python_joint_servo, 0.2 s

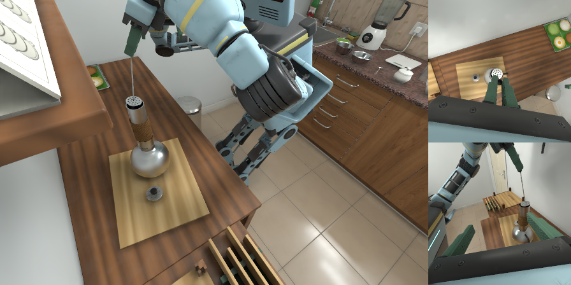R joints 94 32 -24 121 -79 74 -4, 414 -55 437, 11 94 -32, 99 -9 7, 110. L joints 147 33 -73 87 99 -100 -143, 529 149 490, 44 -20 -87, -39 -92 1, 10. Torso joints 405. Base. Camera 548 673 713, -29 -60 -75, -92 39 5
right.servo_j([1.637, 0.554, -0.420, 2.112, -1.376, 1.290, -0.078])
right.gripper.move(0.110)
left.servo_j([2.570, 0.578, -1.268, 1.521, 1.722, -1.745, -2.500])
left.gripper.move(0.010)
torso.move(0.405)
base.move(0.000, 0.000, 0.000)

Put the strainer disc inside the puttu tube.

left.servo_j([2.561, 0.593, -1.265, 1.548, 1.723, -1.739, -2.488])
left.gripper.move(0.000)
